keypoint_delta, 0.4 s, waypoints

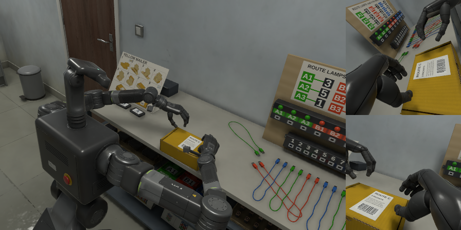R 195 821 1024, -14 67 72, 45 -61 65, 32, tips 15 24 124, 21 70 125, 4 70 125, -13 70 122, -28 72 109. L 94 818 1173, 37 93 -7, -91 38 18, 34, tips 15 -22 124, 21 -71 125, 4 -71 125, -12 -72 122, -27 -73 109. Base. Camera 1805, 4 54 84, 100 -7 0

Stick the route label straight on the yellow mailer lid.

R514497493494503495496497502t500500500i500500500m500500500r500500500l500500500 L486498506499501500499501500t500500500i500500500m500500500r500500500l500500500 B500500500
